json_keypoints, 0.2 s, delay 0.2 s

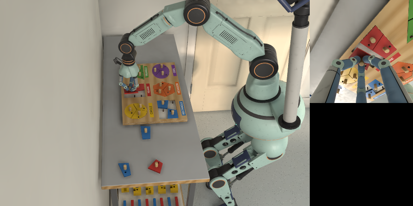R 536 -137 819, 0 0 -100, -98 -22 0, 8, tips 0 -12 147, 11 6 147, -11 6 146. Base. Camera 549 1224 1952, -7 -74 -67, -100 9 1
{"arm": {"points": [535.8, -137.1, 939.4, 549.8, -134.2, 819.4, 522.1, -140.4, 819.4], "thumb": [0.0, -11.5, 146.6], "index": [10.7, 6.3, 146.8], "middle": [-11.1, 6.3, 146.3]}, "base": [0.0, 0.0, 0.000]}

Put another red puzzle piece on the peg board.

{"arm": {"points": [535.6, -140.3, 924.6, 545.5, -139.9, 804.6, 525.8, -143.2, 804.6], "thumb": [0.0, -7.5, 145.6], "index": [5.7, 3.3, 143.8], "middle": [-7.1, 3.3, 144.3]}, "base": [0.1, -0.1, 0.000]}
